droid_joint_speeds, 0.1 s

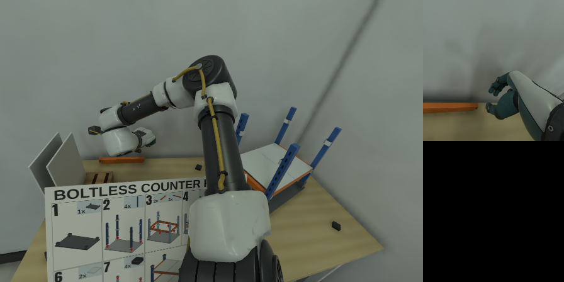R joints -21 123 96 -127 72 -50, 452 -607 111, 15 -38 -91, 1 -92 38, 23, tips 15 28 124, 23 65 125, 6 66 125, -10 40 66, -22 39 60. Torso joints 185. Base. Head -76 29. Camera 114 -93 555, 10 -84 -53, -95 -24 20

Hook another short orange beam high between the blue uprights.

[-0.29, 0.15, -0.25, -0.09, -0.71, -0.33, 0.77, 0.000, 0.000, 0.000, 0.000, 0.000, 0.000, 0.000, 0.000, 0.000, 0.000, 0.000, 0.000, 0.000, 0.000, 0.000, 0.000, 0.000, 0.000, 0.00, 0.00, 0.00]
